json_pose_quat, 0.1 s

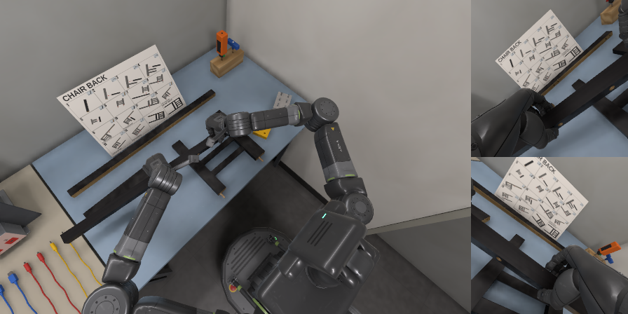R 578 -151 152, 1 -2 -100, 100 -6 1, 26, tips 15 16 125, 22 57 126, 5 57 125, -13 56 122, -27 55 109. L 594 83 146, 4 -3 -100, -99 13 -4, 25, tips 14 -26 124, 21 -66 125, 4 -66 125, -14 -66 122, -29 -64 109. Base. Camera 234 155 930, 26 -34 -90, -71 -70 7
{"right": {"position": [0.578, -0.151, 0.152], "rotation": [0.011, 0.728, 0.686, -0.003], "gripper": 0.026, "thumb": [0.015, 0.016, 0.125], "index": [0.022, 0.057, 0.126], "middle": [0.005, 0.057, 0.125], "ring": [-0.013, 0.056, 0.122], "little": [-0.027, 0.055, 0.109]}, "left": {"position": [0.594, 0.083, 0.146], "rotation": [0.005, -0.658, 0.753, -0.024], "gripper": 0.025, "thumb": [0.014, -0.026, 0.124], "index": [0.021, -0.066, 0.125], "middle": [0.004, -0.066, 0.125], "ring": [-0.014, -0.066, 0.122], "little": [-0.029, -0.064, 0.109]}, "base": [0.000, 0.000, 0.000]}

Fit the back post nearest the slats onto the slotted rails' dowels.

{"right": {"position": [0.575, -0.151, 0.154], "rotation": [0.012, 0.728, 0.685, -0.002], "gripper": 0.011, "thumb": [0.018, 0.055, 0.113], "index": [0.020, 0.038, 0.117], "middle": [0.005, 0.048, 0.121], "ring": [-0.012, 0.049, 0.119], "little": [-0.027, 0.054, 0.108]}, "left": {"position": [0.591, 0.083, 0.149], "rotation": [0.006, -0.658, 0.752, -0.026], "gripper": 0.010, "thumb": [0.015, -0.068, 0.105], "index": [0.020, -0.042, 0.116], "middle": [0.005, -0.053, 0.120], "ring": [-0.013, -0.059, 0.120], "little": [-0.028, -0.062, 0.109]}, "base": [-0.051, 0.001, 0.001]}
